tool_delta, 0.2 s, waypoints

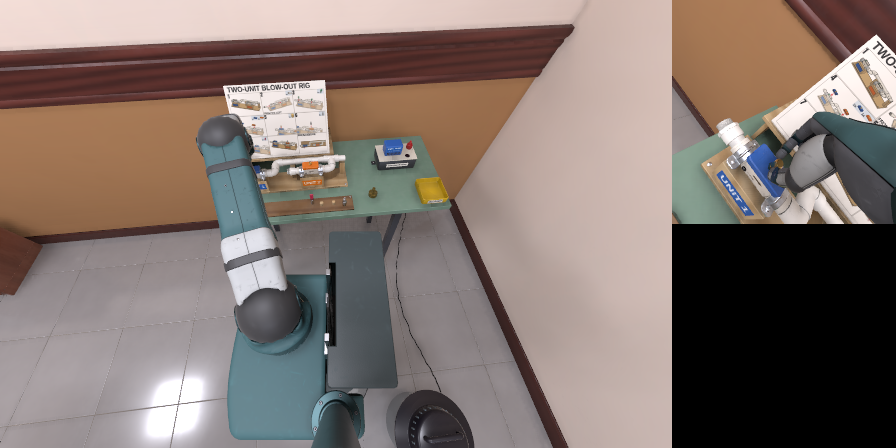R -374 758 772, 0 100 0, -33 0 94, 7, tips 14 31 124, 17 62 126, 6 44 73. Base. Head -90 58. Camera 912, 0 85 53, 100 0 0

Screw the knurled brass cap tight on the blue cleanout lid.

R499499500500500500501t501500500i499500500m500500501 B500500500
